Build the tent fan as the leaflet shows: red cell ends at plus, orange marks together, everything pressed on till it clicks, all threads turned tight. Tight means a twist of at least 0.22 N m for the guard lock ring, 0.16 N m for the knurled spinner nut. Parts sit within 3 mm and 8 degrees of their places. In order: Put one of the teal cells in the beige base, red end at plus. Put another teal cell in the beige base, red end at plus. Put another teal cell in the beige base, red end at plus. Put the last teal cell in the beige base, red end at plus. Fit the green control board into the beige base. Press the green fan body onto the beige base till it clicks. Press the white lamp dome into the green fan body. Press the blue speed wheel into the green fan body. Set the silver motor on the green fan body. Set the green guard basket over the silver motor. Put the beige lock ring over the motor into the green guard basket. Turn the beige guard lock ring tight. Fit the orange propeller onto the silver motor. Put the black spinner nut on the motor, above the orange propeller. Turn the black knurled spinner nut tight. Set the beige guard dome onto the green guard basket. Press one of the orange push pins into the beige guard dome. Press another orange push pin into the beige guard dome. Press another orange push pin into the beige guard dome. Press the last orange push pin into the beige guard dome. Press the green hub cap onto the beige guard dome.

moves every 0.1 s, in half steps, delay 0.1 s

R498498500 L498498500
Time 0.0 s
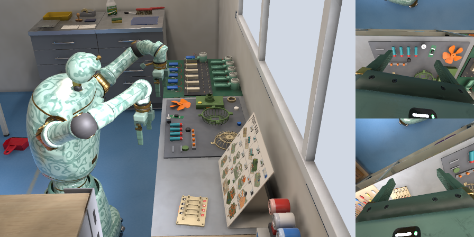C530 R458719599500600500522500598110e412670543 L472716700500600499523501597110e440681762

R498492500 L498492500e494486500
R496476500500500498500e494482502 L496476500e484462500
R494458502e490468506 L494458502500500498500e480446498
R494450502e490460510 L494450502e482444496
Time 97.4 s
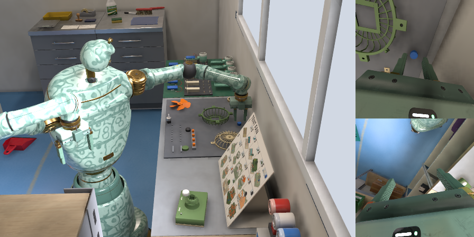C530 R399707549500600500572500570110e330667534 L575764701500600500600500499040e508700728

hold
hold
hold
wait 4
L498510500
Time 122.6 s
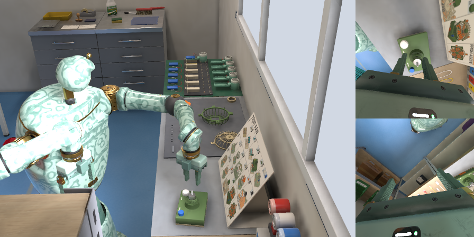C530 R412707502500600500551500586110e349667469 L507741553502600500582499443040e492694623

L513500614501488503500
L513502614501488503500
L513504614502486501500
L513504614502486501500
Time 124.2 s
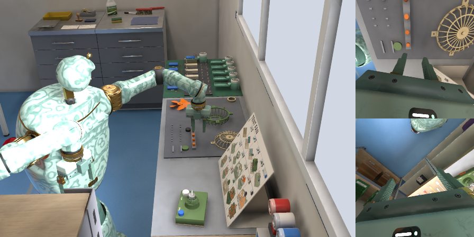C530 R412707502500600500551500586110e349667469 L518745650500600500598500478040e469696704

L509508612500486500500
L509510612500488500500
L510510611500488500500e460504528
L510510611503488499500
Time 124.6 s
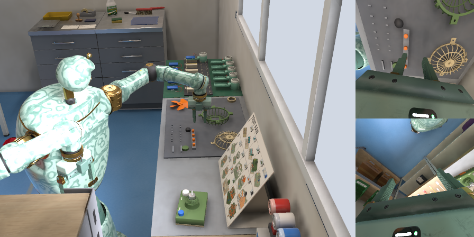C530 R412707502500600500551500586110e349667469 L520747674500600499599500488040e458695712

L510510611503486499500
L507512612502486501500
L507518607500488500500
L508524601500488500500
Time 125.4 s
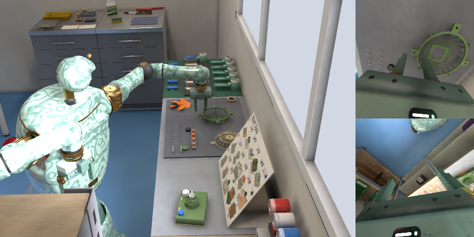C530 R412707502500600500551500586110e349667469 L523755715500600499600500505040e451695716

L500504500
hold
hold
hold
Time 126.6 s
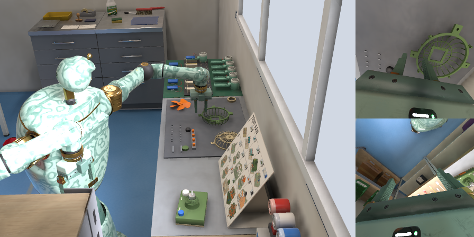C530 R412707502500600500551500586110e349667469 L524757715500600500600500505040e451695716

L497522501
L497528501500498500500
L499524502
L499514502
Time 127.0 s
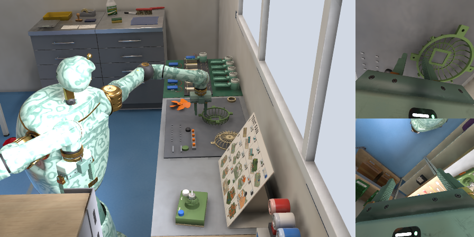C530 R412707502500600500551500586110e349667469 L523762715500600500600500505040e451696716

hold
L498500499
hold
L500498500500500500460
L500498500
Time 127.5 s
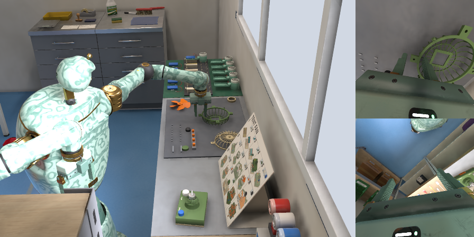C530 R412707502500600500551500586110e349667469 L523763715500600500600500506040e452696715

hold
hold
L499496502
L500486500
L498470495e494504504
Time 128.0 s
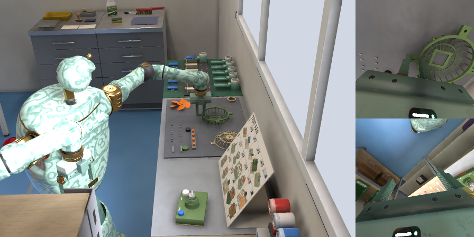C530 R412707502500600500551500586110e349667469 L523762716500600500600500505023e452696715

L492454470500502500500e491504505
L486444440
L481444418500502500500
L478450406499504502500
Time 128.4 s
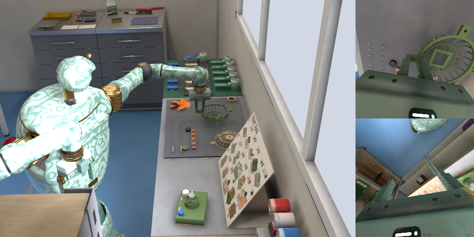C530 R412707502500600500551500586110e349667469 L521752707501600500600499504023e450696716

L477458399499504502500
L476462396499504502500
L475466393499504502500
L475470393498504499500
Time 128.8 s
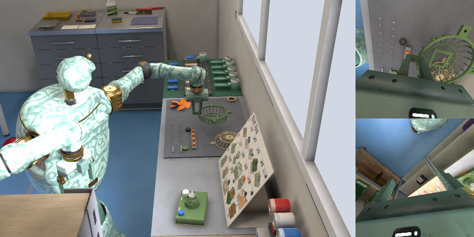C530 R412707502500600500551500586110e349667469 L517743685500600501600500502023e451694716

L476474391498504499500
L474476391499504502500
L474478391499504502500
L474480391
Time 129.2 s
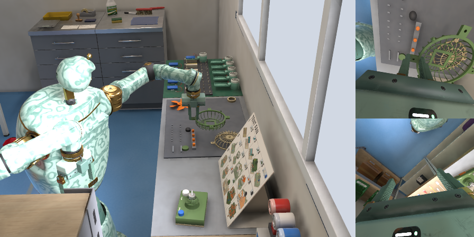C530 R412707502500600500551500586110e349667469 L511738662500600501600500499023e458694712

L474482391498504499500
L476484391498506499500e561502449
L476486391e560494442
L474486391499504502500
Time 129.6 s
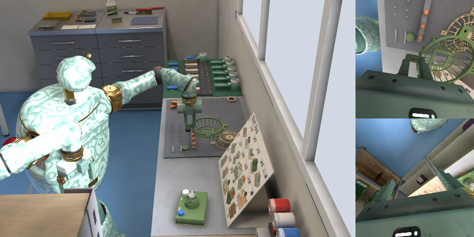C530 R412707502500600500551500586110e349667469 L506734638500600500600500496023e471696702

L473490392
L475490393498504499500
L476490391498504499500
L474492391498504499500
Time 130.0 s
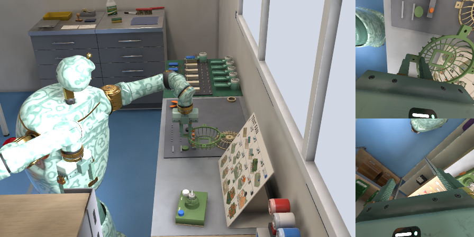C530 R412707502500600500551500586110e349667469 L501732615500600501600500493023e484694686

L474494391498504499500
L475494393498504499500
L475496393498504499500
L476496391498504499500
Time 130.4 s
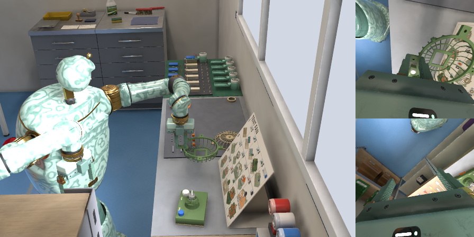C530 R412707502500600500551500586110e349667469 L495731591500600501600500490023e493691664

L476498391498504499500
L476498391498504499500
L476500391498504499500
L476500391498504499500e486504394
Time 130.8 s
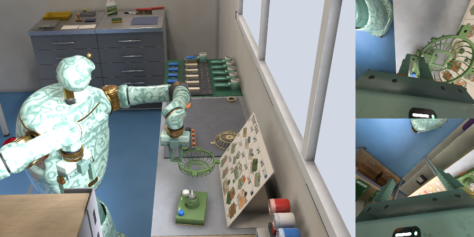C530 R412707502500600500551500586110e349667469 L490731568500600501599501487023e495689641

L477506399e480512400
L481512409496504498500
L489514439
L494516471
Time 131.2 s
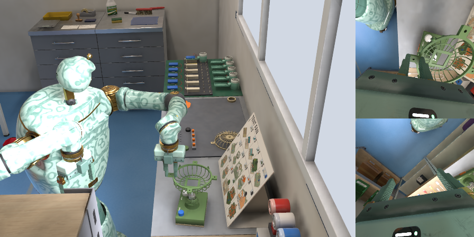C530 R412707502500600500551500586110e349667469 L485732547500600501599500484023e491690619

L500512491
L499506497
hold
hold
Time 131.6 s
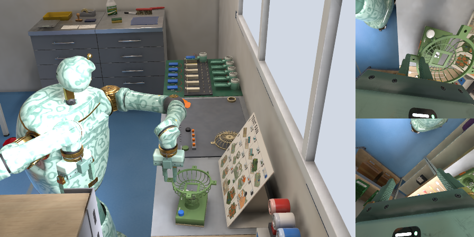C530 R412707502500600500551500586110e349667469 L485735544500600500599500484023e490692615

hold
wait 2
L500510500
L500524500
L499538502502500501500
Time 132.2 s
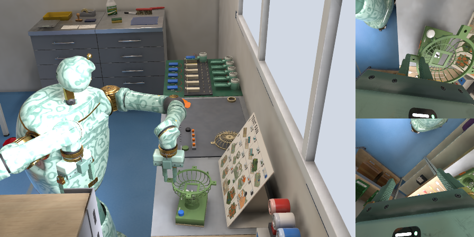C530 R412707502500600500551500586110e349667469 L485736544500600500599500484023e490693615

L499544502
L497542501
L497532501
L499524502
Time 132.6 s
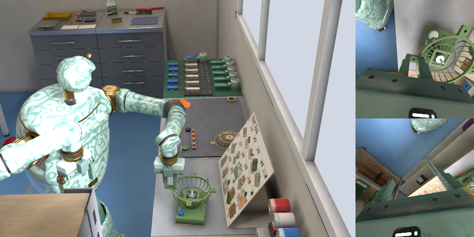C530 R412707502500600500551500586110e349667469 L485745544499600501599501484023e490699615

L500518500
L500516500
L500514500
L499508502
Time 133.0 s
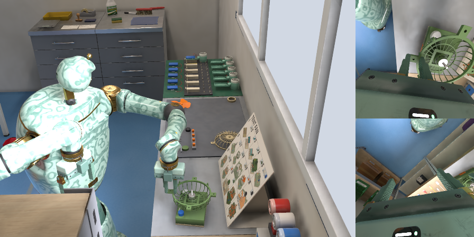C530 R412707502500600500551500586110e349667469 L485750544500600501599501484023e490702616

hold
hold
L500502500500500500539
hold
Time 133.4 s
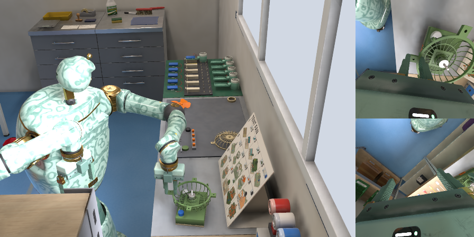C530 R412707502500600500551500586110e349667469 L485750544500600501599500484023e490703616

hold
hold
L497490501
L499478502
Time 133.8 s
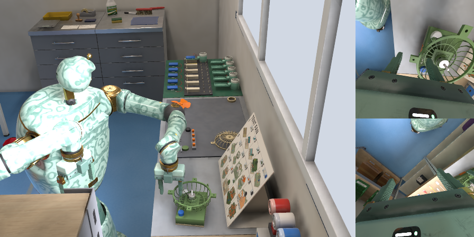C530 R412707502500600500551500586110e349667469 L485751544500600501599500484062e490703616

L501460507
L506438516502498501500
L513440539502492501500
L523464573500484500500e522478570
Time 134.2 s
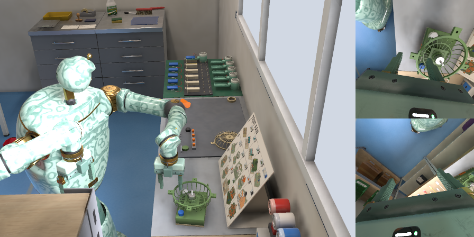C530 R412707502500600500551500586110e349667469 L485743546500600501599500485062e490697617

L532486597500478500500e525494593
L535498605500476500500
L533504604502476501500
L532508601501476503500
